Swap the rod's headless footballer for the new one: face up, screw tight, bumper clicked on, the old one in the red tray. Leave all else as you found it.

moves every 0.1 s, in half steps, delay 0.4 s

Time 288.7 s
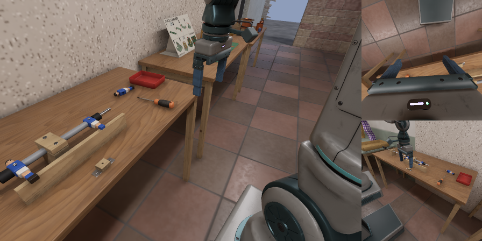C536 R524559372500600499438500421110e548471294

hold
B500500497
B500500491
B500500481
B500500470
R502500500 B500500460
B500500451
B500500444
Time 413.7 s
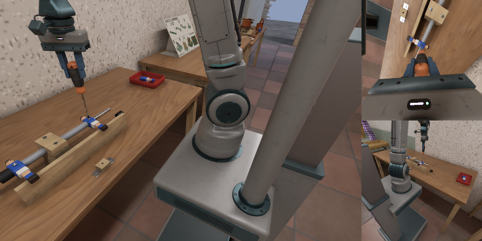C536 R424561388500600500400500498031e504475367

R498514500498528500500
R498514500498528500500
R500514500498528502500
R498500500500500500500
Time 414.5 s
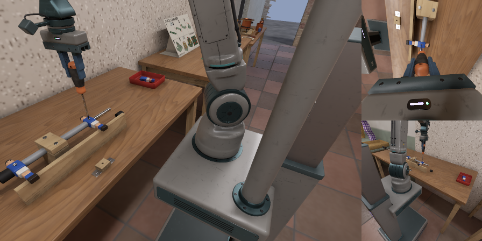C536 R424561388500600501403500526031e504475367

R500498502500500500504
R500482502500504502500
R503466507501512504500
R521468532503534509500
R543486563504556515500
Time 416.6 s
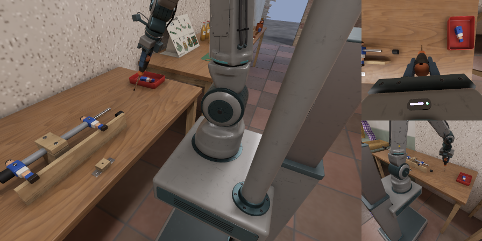C536 R465573449462591516537499593031e523472375

R526542492497500491500
R541538482494500487500
R548544479491500480504
R548548479489500478500
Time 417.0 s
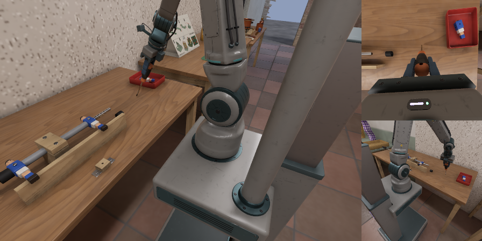C536 R466584453462591517540500592031e513474382

R544550480491498478500
R542552480491498478500
R537554483491500478500
R533556485491500478500
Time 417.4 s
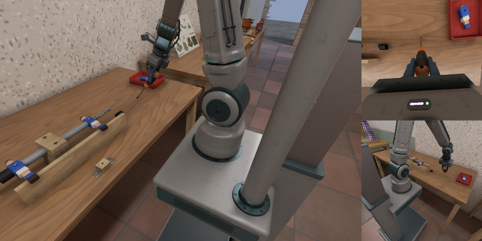C536 R474592450470594514540500591032e511475383

R528554486491500480500
R526554488491500482500
R520550491491500482500
R515546494492500485504
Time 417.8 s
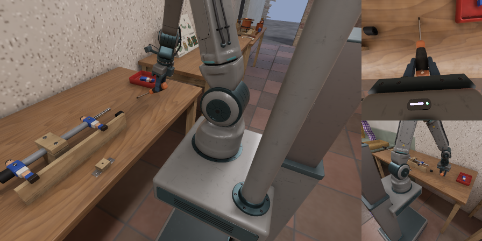C536 R481601446481598509540499592032e506477386

R511540496494500487500
R511536496496500489500
R507524497497500491504
hold
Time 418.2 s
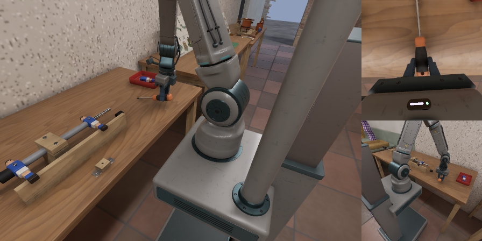C536 R486612444492600504540500592031e498482391

hold
hold
hold
R500500500500500500500
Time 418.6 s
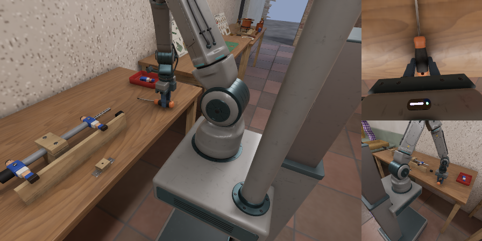C536 R488619443499600501540500592032e491486395

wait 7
R500500500500500500521
hold
hold
hold
hold
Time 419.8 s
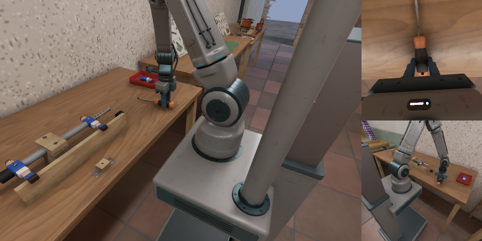C536 R488619443499600501540500592032e491486395

hold
R500468500498496498500
R496436499498486498500
R474410488500458500500
R447410474500428500497
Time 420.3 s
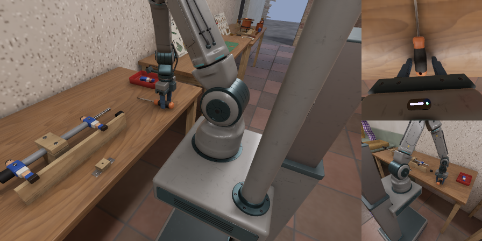C536 R488619443499600501540500592053e491486395

R415438458500410500500
R391474447498406500500
R380498441498406498500
R380502439500406500500
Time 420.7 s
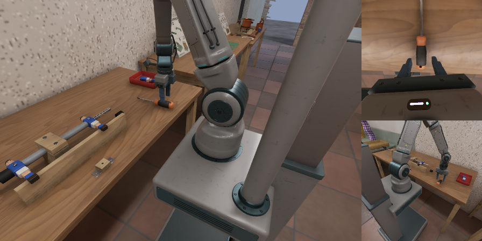C536 R485605442500600500521500598052e499479383

R384502439500408500500
R390502442500414502500
R410502454498432500500
R438500468498452500500
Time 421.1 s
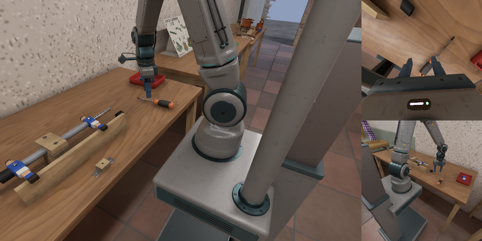C536 R466599433500600500463500593050e498479379

R468500485500476502500
R489500494500492502500
hold
hold
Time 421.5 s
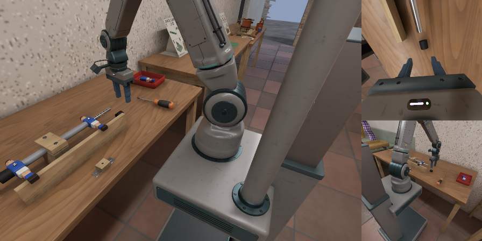C536 R442600421501600500415501553050e490482377

hold
hold
hold
R502522500
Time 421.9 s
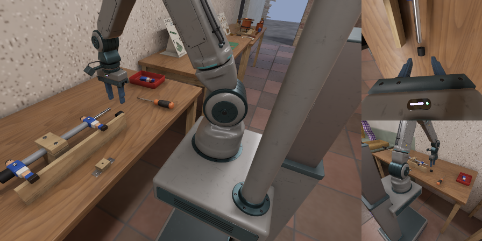C536 R440600419500600500411500546050e490482377

R502544500
R502558500
R502558500
R502552500
R502546500
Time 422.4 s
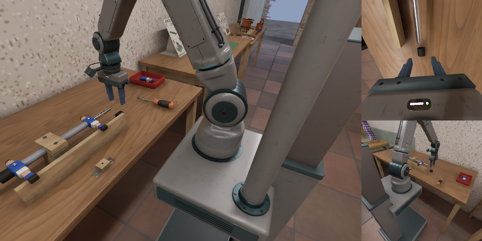C536 R440602419500600500412500547050e489483378

R502540500
R502534500500502500500
R500520500
hold
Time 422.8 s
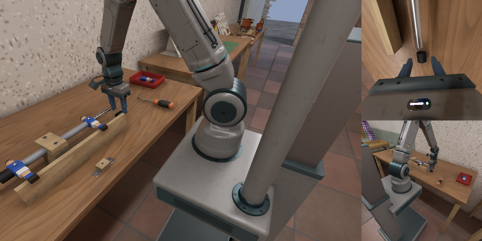C536 R440615419500600500411500546050e481488382

hold
hold
R500500500500500500493
hold
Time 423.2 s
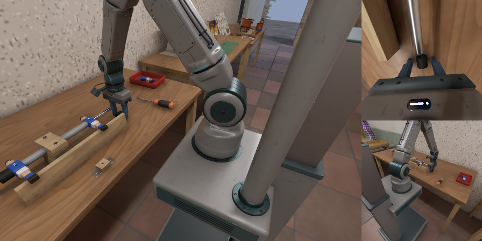C536 R440620419500600500412500547050e478491383

R500500500500500500493
hold
R500500500500500500493
hold
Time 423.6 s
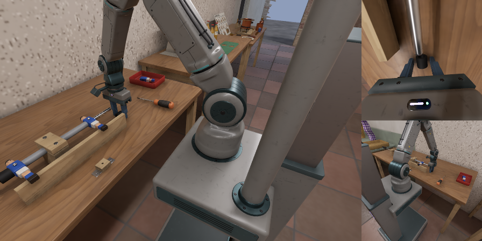C536 R440620419500600500412500547043e478491383

R500500500500500500493
hold
hold
R502500500500500500493
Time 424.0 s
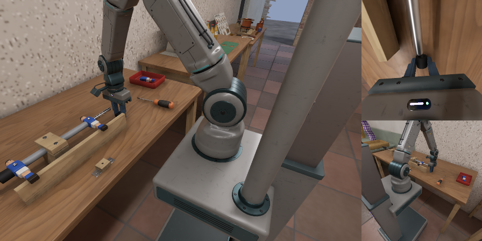C536 R440620419500600500412500547029e478491383

hold
R500500500500500500493
hold
R500496500
R500476500
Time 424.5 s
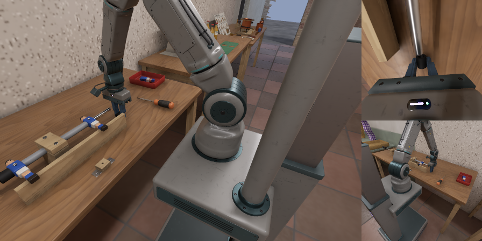C536 R440620419500600500412500547025e478491383

R500454500
R497438495
R493438491
R487456480
R486478474
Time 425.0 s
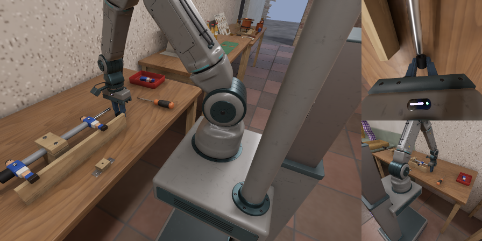C536 R440618419500600500412500547024e479490383

R489492482
R495498493
hold
hold
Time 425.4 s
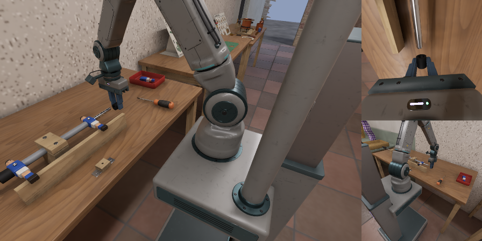C536 R438606416500600500412500547024e486485377

hold
hold
hold
R500500498
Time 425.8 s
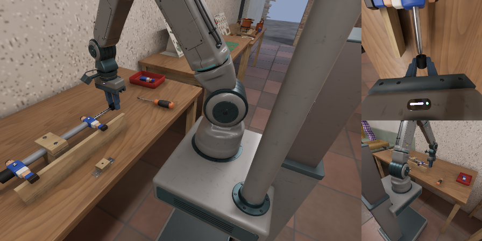C536 R437605415500600500412500547024e486485376

R499500494
R495500491
R496500489
R496500489
R496500489
R496500489
R496500489
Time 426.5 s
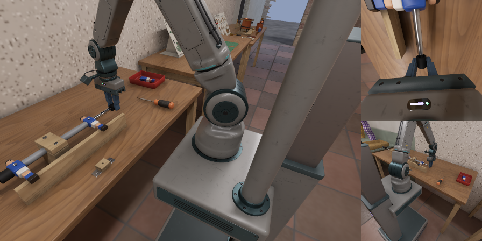C536 R437606414500600500412500547024e486484376

R497500491500500500504
hold
hold
R500500500500498500504
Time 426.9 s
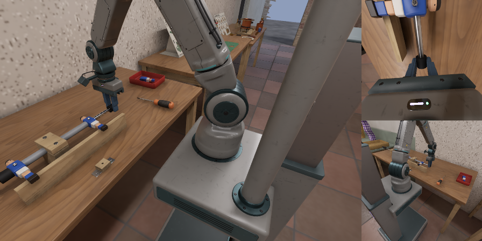C536 R436606412500600500412500547025e485484375

hold
hold
hold
R488500476
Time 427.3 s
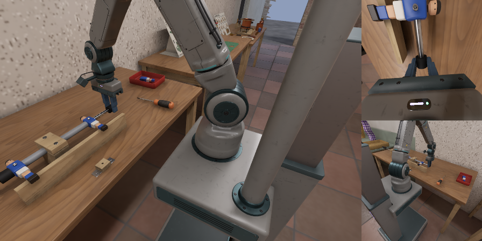C536 R435606411500600500412500547026e485484374

R473500451
R467500436500500500500
R469500440
R475500452
R481500465
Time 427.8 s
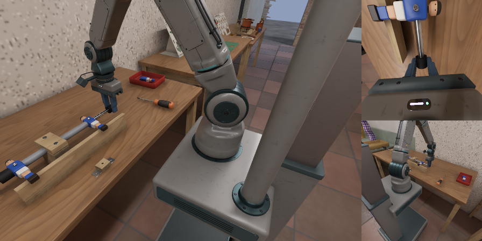C536 R435606409500600500412500547027e485484374

R491500482
hold
R500498500
hold
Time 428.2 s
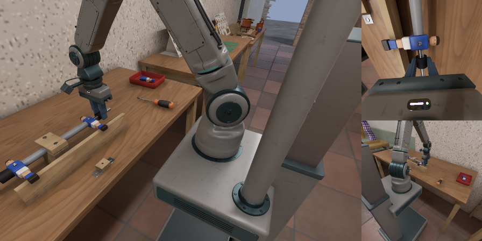C536 R428606397500600500412500547027e483485368

R500500500
hold
R500500498500500500490
R497500495
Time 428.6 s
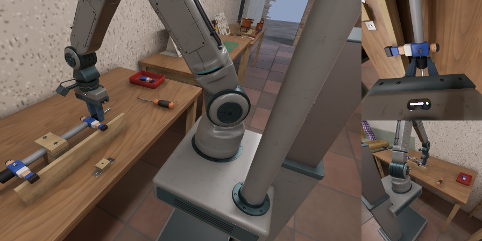C536 R427606395500600500412500547027e483485367

R495500491
R496500489
R494500487
R492500485
R491500482
R491500480
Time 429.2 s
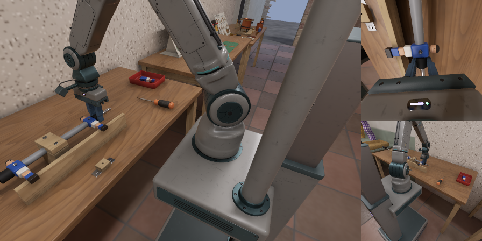C536 R427606394500600500412500547026e483485367

R489500478
R490500476
R498500498500500500500 B500500500
hold
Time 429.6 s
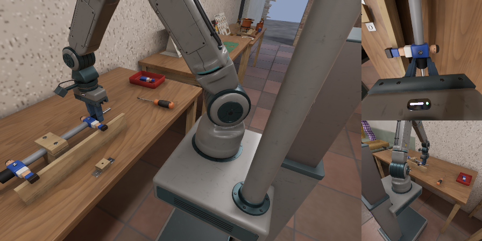C536 R427606394501600501412500547026e482486366

R499500496
R499500496
hold
R499500496
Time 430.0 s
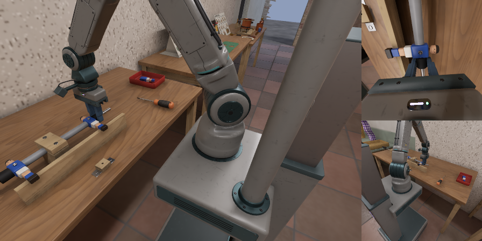C536 R427606394501600501412500547026e482486366

R499500496498500502500
R500500498
R502500502
R504500503
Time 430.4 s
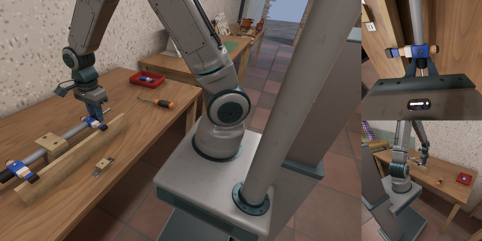C536 R427606394501600501411500547026e482486366

hold
hold
R500500500500500500500 B500500500
hold
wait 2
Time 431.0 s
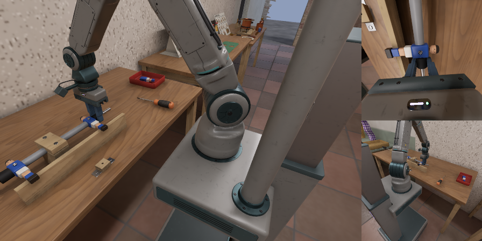C536 R427606394500600501411500547026e483485366

R502500502500500500522
hold
R500500500
hold
hold
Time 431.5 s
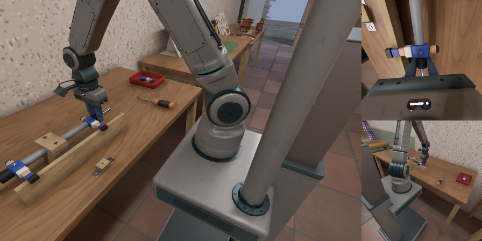C536 R427606394500600501412500547026e483485366

hold
R502466502498500502500
R502432502
R500402502
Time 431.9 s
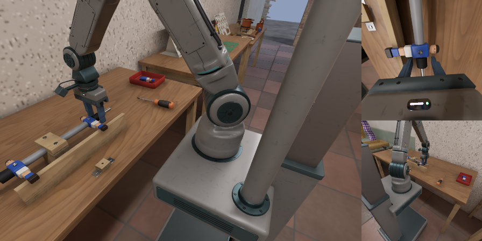C536 R427606394500600501412500547048e483485366

R498396498
R496408497
R500434500
R500466500
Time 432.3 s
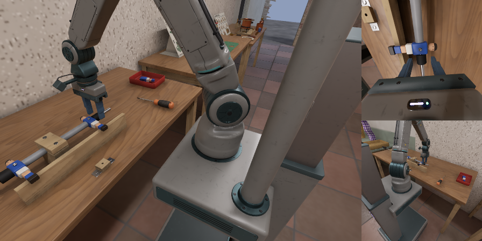C536 R427599395499600500411499546048e487483366

R500488500
hold
hold
hold
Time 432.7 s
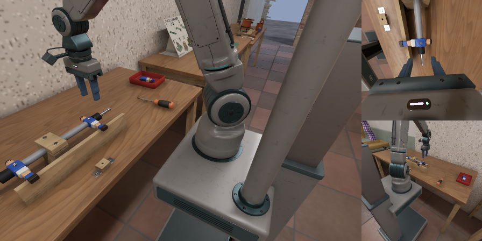C536 R427581394499600500411499547048e497478365

hold
hold
hold
hold
